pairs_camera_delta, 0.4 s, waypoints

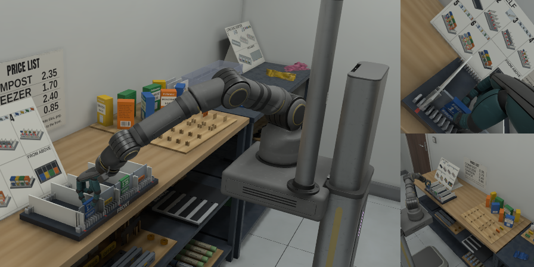R -304 185 1337, -7 93 36, -89 -22 40, 9, tips 13 24 104, 13 55 105, 6 36 59. Base. Camera 757, 6 -93 -36

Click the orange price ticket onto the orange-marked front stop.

position x=+2 y=-26 z=-10 grip=-1 thumb thumb_x=+0 thumb_y=-1 thumb_z=+0 index index_x=+0 index_y=+0 index_z=+0 middle middle_x=+0 middle_y=-1 middle_z=+3 | base forward=+0 left=+0 turn_left=+0.0
